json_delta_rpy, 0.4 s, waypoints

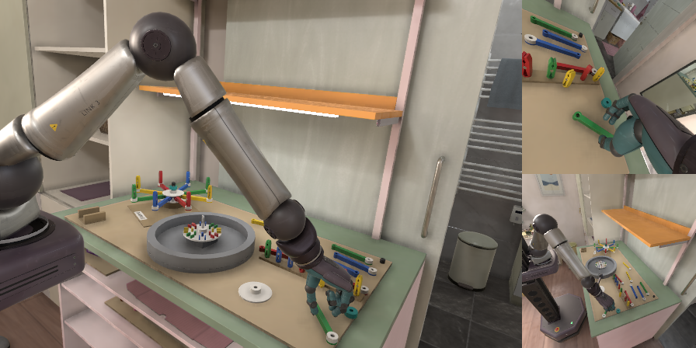R 399 -491 43, 0 0 -100, 64 -77 0, 27, tips 15 26 124, 24 68 125, 6 68 125, -10 40 66, -21 39 60. Base. Camera -212 -633 483, 86 45 -26, 48 -87 8

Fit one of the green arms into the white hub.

{"arm": {"position": {"x": 1.5, "y": -0.5, "z": -14.8}, "rotation": {"roll": -0.1, "pitch": -0.4, "yaw": 0.0}, "grip": 0.16, "thumb": {"thumb_x": 0.0, "thumb_y": 6.0, "thumb_z": 0.0}, "index": {"index_x": 0.0, "index_y": -5.0, "index_z": 0.0}, "middle": {"middle_x": 0.0, "middle_y": -6.7, "middle_z": 0.1}, "ring": {"ring_x": 0.0, "ring_y": 0.0, "ring_z": 0.1}, "little": {"little_x": 0.2, "little_y": 0.0, "little_z": 0.1}}}
